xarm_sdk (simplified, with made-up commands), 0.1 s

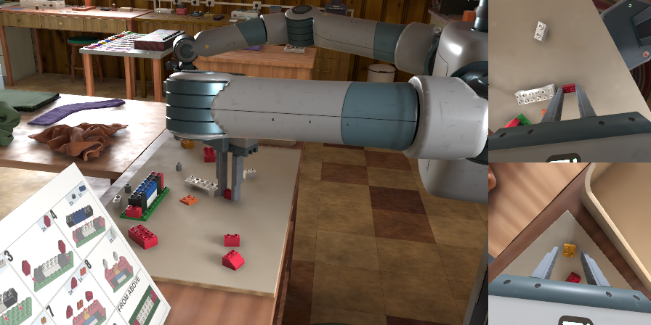R 770 -323 55, 0 0 -100, -70 -71 0, 58. L 547 -30 35, -1 0 -100, -93 37 0, 30. Base. Camera 254 974 580, 23 -89 -41, -96 -26 3
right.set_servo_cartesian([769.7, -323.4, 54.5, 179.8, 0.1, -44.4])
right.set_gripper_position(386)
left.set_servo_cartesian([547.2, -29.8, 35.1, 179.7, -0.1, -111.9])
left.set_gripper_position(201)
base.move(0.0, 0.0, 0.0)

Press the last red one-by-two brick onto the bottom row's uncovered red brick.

right.set_servo_cartesian([769.6, -323.3, 54.7, 179.8, 0.1, -44.4])
left.set_servo_cartesian([571.9, -8.5, 72.2, 179.7, -0.1, -108.4])
left.set_gripper_position(135)
base.move(0.1, 0.0, 0.0)
